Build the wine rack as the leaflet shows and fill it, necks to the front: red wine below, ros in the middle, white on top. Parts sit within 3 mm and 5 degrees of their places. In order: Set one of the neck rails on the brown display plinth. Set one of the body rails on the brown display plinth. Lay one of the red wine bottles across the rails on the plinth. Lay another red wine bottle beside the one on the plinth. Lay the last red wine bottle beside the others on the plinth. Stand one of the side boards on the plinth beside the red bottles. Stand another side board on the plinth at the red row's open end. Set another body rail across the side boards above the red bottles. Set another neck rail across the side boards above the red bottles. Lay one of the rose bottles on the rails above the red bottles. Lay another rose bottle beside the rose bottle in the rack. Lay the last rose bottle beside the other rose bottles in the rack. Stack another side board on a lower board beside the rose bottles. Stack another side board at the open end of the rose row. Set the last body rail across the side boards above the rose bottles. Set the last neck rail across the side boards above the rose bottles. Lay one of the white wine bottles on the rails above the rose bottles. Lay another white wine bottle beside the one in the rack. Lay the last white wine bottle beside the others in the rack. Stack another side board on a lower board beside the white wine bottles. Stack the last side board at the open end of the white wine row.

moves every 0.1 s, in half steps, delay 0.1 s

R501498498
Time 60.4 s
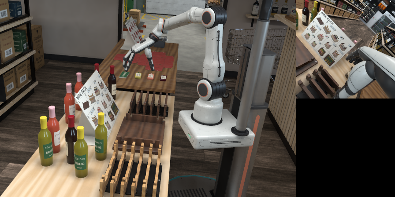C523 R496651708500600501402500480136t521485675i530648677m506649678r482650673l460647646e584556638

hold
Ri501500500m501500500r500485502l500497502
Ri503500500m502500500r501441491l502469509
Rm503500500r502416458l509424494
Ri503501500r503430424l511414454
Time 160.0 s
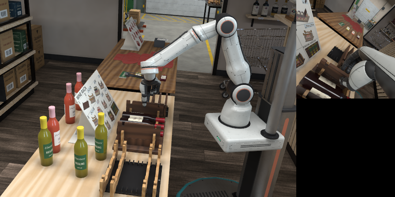C523 R507683657500600502509498600022t521545676i533588677m509588678r486557590l469556580e595561623

R502454488500496500500t501505499i500499500m500498499r500501502l500500502
R499460463500486500500t500501500i500500501m500499500r500500502l500500502
R498472431500474500500t500503499i500499500m500498499r500501500
R497482402500464500500t501510498i499496499m500495499r500500497l501501498
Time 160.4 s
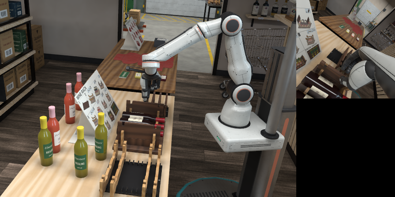C523 R507674653500600502503498600019t522547676i533588678m509587677r486557593l469556583e601559622

R498490386500458500500t500501500i500499500m501500500r499500500l501500500
R499494380500456500500t500505499i500496499m500498499r500500498l501500498
R501496377498456499500t499493502i501501501m500503501r500500502l500499502
R503496377497456501500
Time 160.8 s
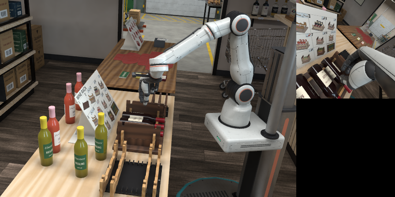C523 R506671629499600503473497596013t522551675i533586677m509585677r486557592l470556583e608557618

R503496377497456501500l500500502
R505500378497456501500
R507504378496456500500
R510508377496456500500
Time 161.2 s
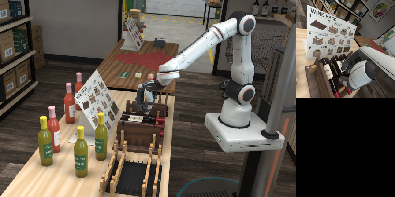C523 R506670601498600504443496582019t521546677i534587678m509587677r486557594l470555585e612557615

R510514377496456500500
R511522379496456500500
R509530383496458498500
R509536383496460498500
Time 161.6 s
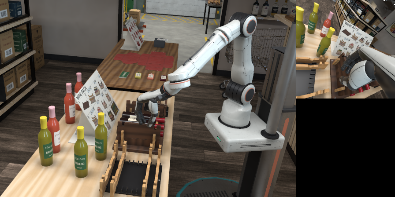C523 R509674574497600503419496559019t521546677i534587678m509587677r486557594l470555585e611557611

R508540385496462498500
R508542385496460498500
R509544387496460500500
R510548404496464500500
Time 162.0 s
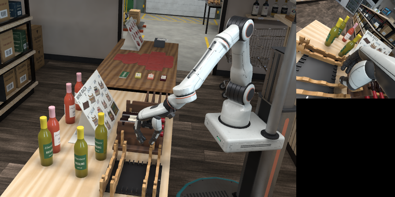C523 R511682548498600503405497532019t521546677i534587678m509587677r486557594l470555585e606561601

R507552425496472500500
R504550453496482500500
R501542480
R501528498496498500500
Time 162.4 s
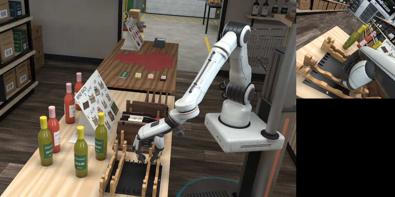C523 R512694530498600502401498511019t521546677i534587678m509587677r486557594l470555585e601565592

hold
hold
hold
hold
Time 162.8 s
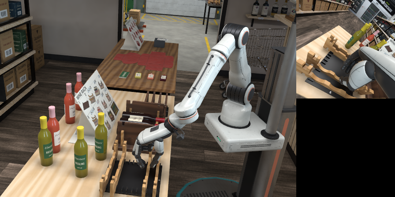C523 R512697530498600500401498510019t521546677i534587678m509587677r486557594l470555585e599566591

hold
R498498504
hold
hold
R501496503
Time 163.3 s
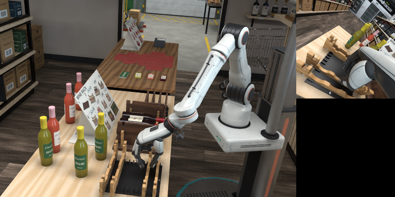C523 R512697530498600500401498510019t521546677i534587678m509587677r486557594l470555585e599566591

hold
R503500504
R505518503
R507536499
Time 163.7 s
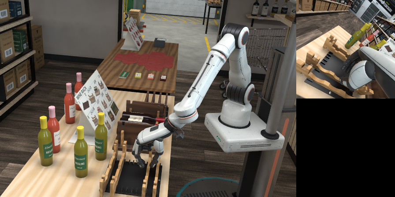C523 R512698530498600500401498510019t521546677i534587678m509587677r486557594l470555585e599566591

R507542499
R506538501
R505530503
R504524502t500501500i500499500m500501500
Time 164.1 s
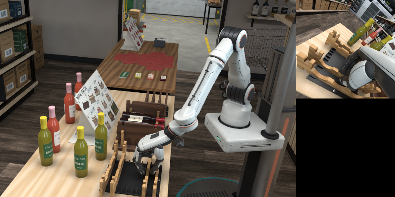C523 R513707530499600500401499510019t521546677i534587678m509587677r486557594l470555585e596569587

R501522503m500499500
R501520503t500503500i500497500m500498500
R501512503t500505500i500494500m500496500
R502502501t500505500m500496500
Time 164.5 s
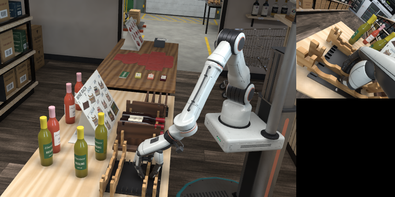C523 R513712530499600500401499510016t521548677i534585678m509586678r486557594l470555585e594571585

Rt500505500i500494500m500496500
Rt500505500i500500499m500496500
Rt501506498i499495498m500498499
Rt502522492i497487495m499491495r500500497l501501497
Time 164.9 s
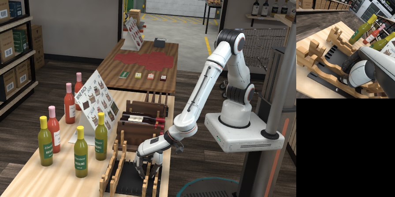C523 R513712530498600500401498511009t521552677i534582678m509582678r486557594l470555585e594572584

Rt504535484i496480492m499484491r500500496l501501496
R501494503t505539482i495478492m499482491r500500496
R501480503i495478491m499482491r500500496l501501496
R501462503r500500496
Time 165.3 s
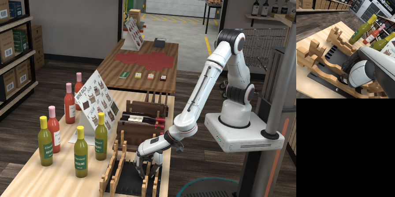C523 R513711530498600500401498511006t521554676i533581678m509581677r486557590l470556581e594572584

R502452501r500501496l501501497
R501446503r500501496l500501497
R494440508502506501500
R485434517502514501500r500501496l500501497
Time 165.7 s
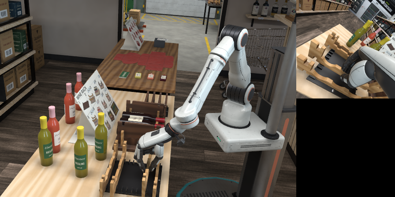C523 R513701530498600500401498511005t521554676i533581678m508581677r486558585l470558576e598568589

R470434532502528501500
R459436549503542499500r499501497l500501497
R462448557501550498500
R471458559501554498500r499502498
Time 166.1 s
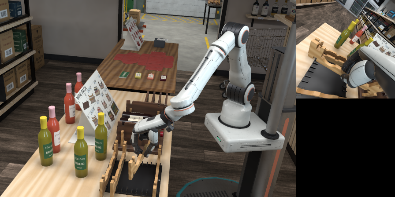C523 R506687538498600501407497535005t521554676i533581678m508581677r486559581l469559573e600565593

R486468558501552498500
R494476555501550498500
R499484549501544498500
R504488540503536499500
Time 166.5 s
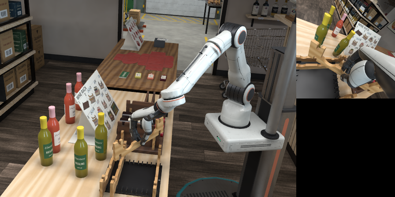C523 R503681550500600501427499568005t521554676i533581678m508581677r485560580l469559572e597566593

R507492531502528501500
R505494521500518500500
R502496513501510498500
R501498507
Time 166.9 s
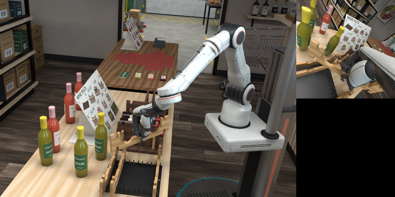C523 R504679555500600501441500580005t521554676i533581678m508581677r485560580l469559572e596567593

hold
hold
R501496503
R501488503e500492500
R501476503e500478500
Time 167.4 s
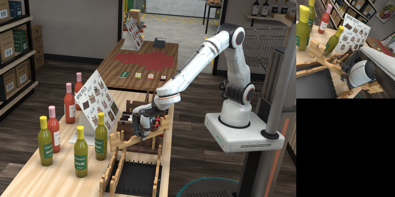C523 R504680556501600501441499581005t521554676i533581678m508581677r485560580l469559572e595567593

R502460501e502464501
R502450501e504458502
R501446503e504456502
R503452504e502456501
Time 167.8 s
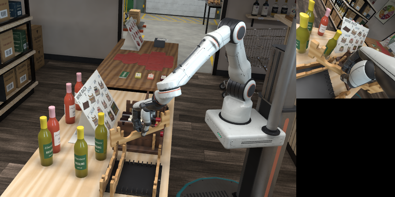C523 R504672556501600501441499581005t521554676i533581678m508581677r485560580l469559572e595560593

R501454503e502456501
R501458503t504537483r500501499e500460500
R501460503e500460500
R503456504e500458500
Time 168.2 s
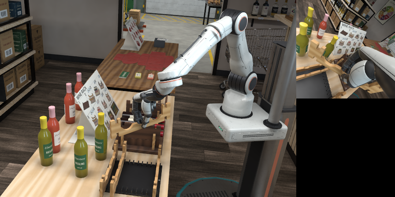C523 R504662556501600501441499581005t521554676i533581678m508581677r485561580l469559572e596551593

R503458504e500458500
R502466501e497460496
R502482501e497474496
hold
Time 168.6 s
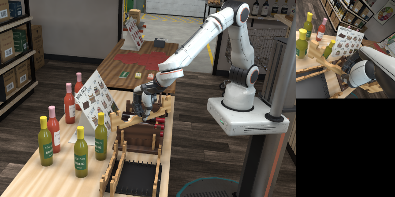C523 R504654556501600501441499581005t520554676i532581678m508581677r486561579l469559572e595542593

hold
hold
hold
R502496505
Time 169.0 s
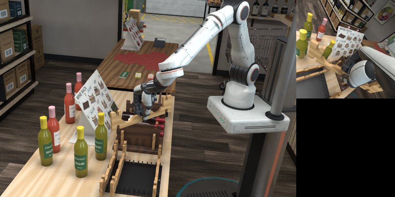C523 R504653556501600501441499581005t520554676i532581678m508581677r486561579l469559572e595541593

R503496515499510502500
R508494529499520502500
R511494544499532502500
R512494558500544500500
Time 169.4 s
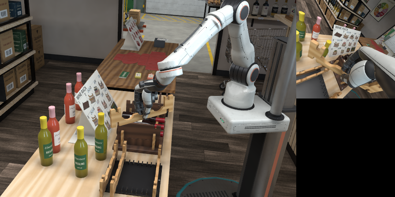C523 R505653560500600501450499587005t520554676i532581678m508581677r486561579l469559572e595541594

R510494564500550500500
R506496566501554498500
R499500563501556498500
R490506558501556498500
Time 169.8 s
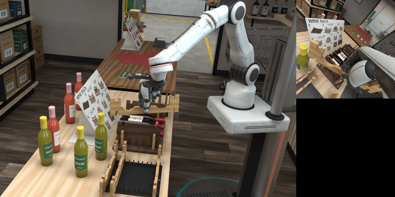C523 R506652573500600500487500599005t520554676i532581678m508581677r486561579l469559572e592541595

R483510554501556498500
R477512553501554498500
R474514554501554498500
R475514557500554500500
